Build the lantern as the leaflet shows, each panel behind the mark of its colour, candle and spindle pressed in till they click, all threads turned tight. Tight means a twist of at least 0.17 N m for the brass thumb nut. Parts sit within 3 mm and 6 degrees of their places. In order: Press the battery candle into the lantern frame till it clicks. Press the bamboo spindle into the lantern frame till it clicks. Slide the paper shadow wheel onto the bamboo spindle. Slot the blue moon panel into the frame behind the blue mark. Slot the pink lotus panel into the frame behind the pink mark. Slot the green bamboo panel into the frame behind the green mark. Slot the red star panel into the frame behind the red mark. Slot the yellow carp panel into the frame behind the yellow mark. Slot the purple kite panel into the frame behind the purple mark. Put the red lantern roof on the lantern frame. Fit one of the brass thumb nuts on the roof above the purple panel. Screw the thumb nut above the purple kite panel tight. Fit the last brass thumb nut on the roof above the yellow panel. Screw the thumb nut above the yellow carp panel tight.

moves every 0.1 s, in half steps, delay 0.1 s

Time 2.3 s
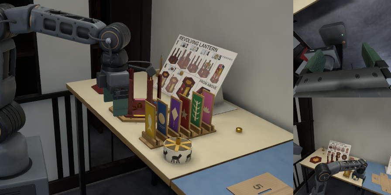C522 R477603482500600499534500406094e395548504

hold
R500496500
R500486500e500486500
R500470500e500468500
R500458500e500458500
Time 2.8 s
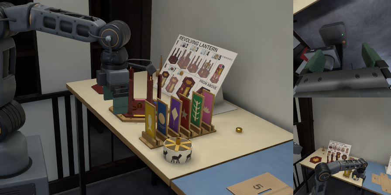C522 R477599482500600499534500406094e395545504

R500448500e500458500
R500450500e500458500
R500456500e500458500
R500460500e500458500
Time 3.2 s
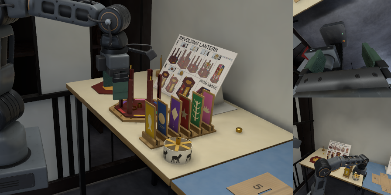C522 R477587482500600499534500406094e395536504

R500458500e500458500
R500458500e500458500
R500458500e500458500
R500460500e500458500
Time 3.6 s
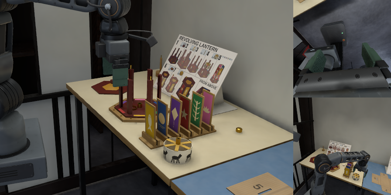C522 R477578482500600499534500406094e395527504

R500458500e500458500
R500462500e500458500
R500472500e502458500
R500486500e502474500
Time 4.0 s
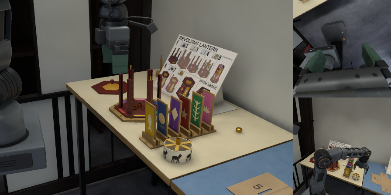C522 R477571482500600499534500406094e395518504

hold
hold
hold
hold
R500500500
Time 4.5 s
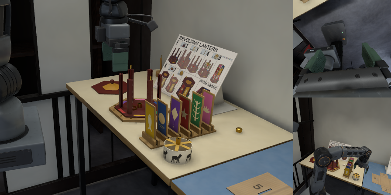C522 R477571482500600499534500406094e395517504

B501500505
B503500515
B506500528
R502500502 B509500540
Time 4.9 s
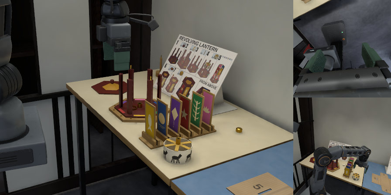C522 R478571486500600500538500407094e396517505

B511501551
R500500502 B513501560
R498498502 B515501567
B516501572
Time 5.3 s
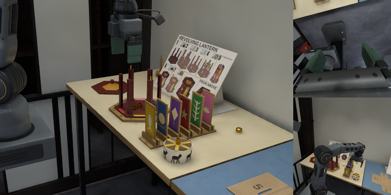C522 R484571507500600499553500415094e400517512

B517501577
B517501578
R500500502 B518501578
B517501575
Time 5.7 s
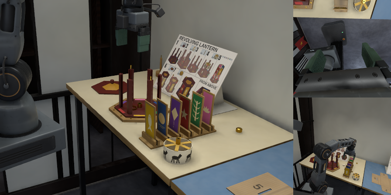C522 R487571537500600499571500430094e403517521

R500500500 B516501570
B514501564
B512501556
B510501546
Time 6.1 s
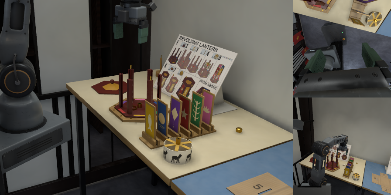C522 R483571564500600499584500446094e404517530

B508501534
R502500498 B505500522
B503500510
B505500504
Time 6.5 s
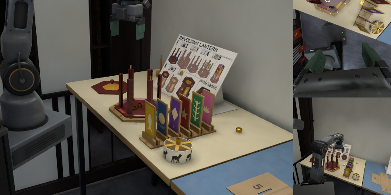C522 R481571570500600499587500451094e404517533

B512500506
B523501512
B533501519
B543501522
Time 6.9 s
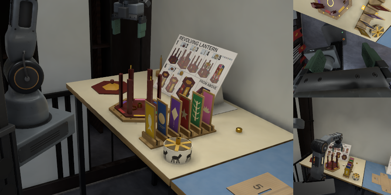C522 R483571581500600500589500454094e408517542

B551501525
B557502530
B562502534
B567502535
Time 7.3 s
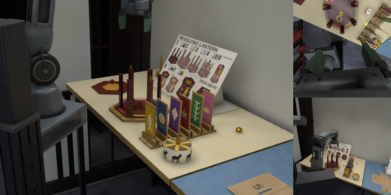C522 R488571615500600499593500464094e416517564

B569502535
B569503537
B567503537
B564502533
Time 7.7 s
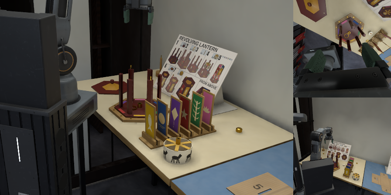C522 R489571648500600499596500473094e424517594

B559502529
B553502528
B545501524
B536501518
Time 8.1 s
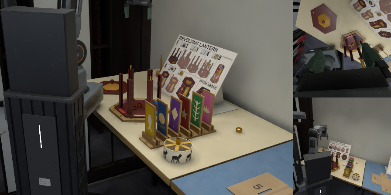C522 R488571679500600499598500482094e427517617

B526501513
B516501509
B507501503
hold
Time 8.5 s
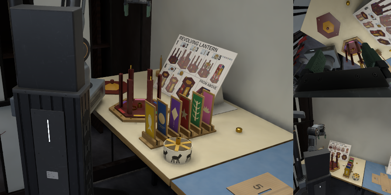C522 R487571686500600499599500484094e428517626

hold
hold
hold
hold
